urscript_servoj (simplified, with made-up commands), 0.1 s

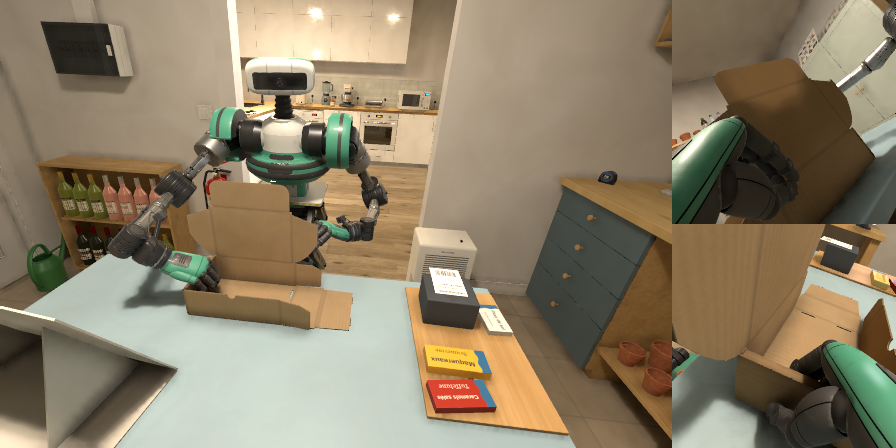R joints 67 18 -45 49 92 -100 -64, 526 -100 829, -40 5 -92, -6 100 8, 3, tips 19 41 122, 22 59 126, 4 58 123, -12 58 120, -27 56 109. L joints -23 25 10 126 118 -43 -88, 395 142 884, 54 -65 -54, -34 41 -84, 0, tips 15 -41 123, 22 -51 126, 5 -50 125, -13 -51 122, -27 -53 109. Torso joints 219. Base. Camera 1177 303 1341, -90 -8 -43, -11 99 4
right: servoj([1.1629, 0.3100, -0.7782, 0.8486, 1.5994, -1.7391, -1.1129])
right: rq_move(248)
right: set_thumb([0.019, 0.041, 0.122])
right: set_index([0.022, 0.059, 0.126])
right: set_middle([0.004, 0.058, 0.123])
right: set_ring([-0.012, 0.058, 0.120])
right: set_little([-0.027, 0.056, 0.109])
left: servoj([-0.4029, 0.4404, 0.1734, 2.2060, 2.0579, -0.7486, -1.5276])
left: rq_move(255)
left: set_thumb([0.015, -0.041, 0.123])
left: set_index([0.022, -0.051, 0.126])
left: set_middle([0.005, -0.050, 0.125])
left: set_ring([-0.013, -0.051, 0.122])
left: set_little([-0.027, -0.053, 0.109])
set_torso([0.219])
set_base([0.000, 0.000, 0.0000])

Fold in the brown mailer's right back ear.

right: servoj([1.1591, 0.2947, -0.7863, 0.8047, 1.5913, -1.7292, -1.1271])
right: rq_move(255)
right: set_thumb([0.020, 0.069, 0.107])
right: set_index([0.020, 0.038, 0.116])
right: set_middle([0.005, 0.053, 0.121])
right: set_little([-0.027, 0.055, 0.109])
left: servoj([-0.3119, 0.5209, 0.1564, 2.0921, 2.1244, -0.8780, -1.5428])
left: set_thumb([0.016, -0.044, 0.123])
left: set_index([0.021, -0.048, 0.125])
left: set_middle([0.004, -0.048, 0.124])
set_base([0.000, 0.000, 0.0002])
